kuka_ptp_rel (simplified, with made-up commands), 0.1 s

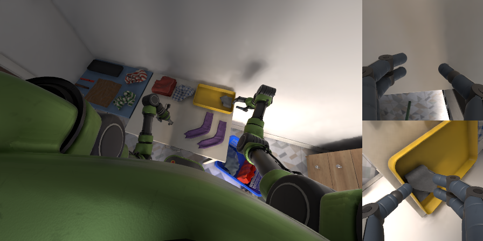R joints 9 28 66 -2 -95 -77, 660 -233 883, 23 57 -79, 29 73 61, 30, tips 0 -24 145, 12 23 147, -12 23 146. L joints 14 -10 112 39 -115 77, 372 230 863, 0 2 -100, -21 -98 -2, 47, tips 0 32 146, 12 -31 147, -12 -32 147. Torso joints 689. Base. Camera 89 18 1670, 37 12 -92, 31 -95 0

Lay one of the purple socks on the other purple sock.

R: PTP_REL {A1 0.17, A2 -1.62, A3 2.31, A4 1.32, A5 -0.43, A6 3.88}
R: GRIP(30.1)
L: PTP_REL {A1 -1.46, A2 -0.06, A3 0.35, A4 0.09, A5 -0.04, A6 0.44}
L: GRIP(33.0)
L: SET_thumb({thumb_x 0.0, thumb_y -3.3, thumb_z -1.9})
L: SET_index({index_x 0.0, index_y 2.1, index_z -0.9})
L: SET_middle({middle_x 0.0, middle_y 2.0, middle_z -0.9})
